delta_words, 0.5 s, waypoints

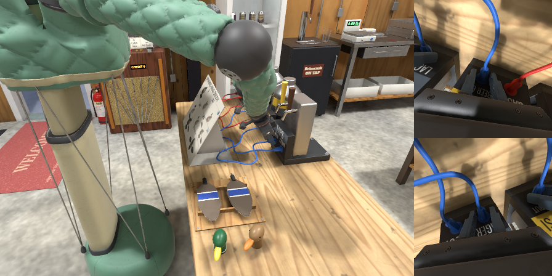R 273 596 973, 43 86 25, -15 -21 97, 30. L 258 596 1106, 44 89 -12, -15 20 97, 30. Base. Camera 664, -1 51 86, 100 2 0

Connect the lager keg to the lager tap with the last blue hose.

R left 26 up 49 near 22 tipnear 1 L left 27 up 54 away 2 tipaway 1 tipleft 1 B499500500
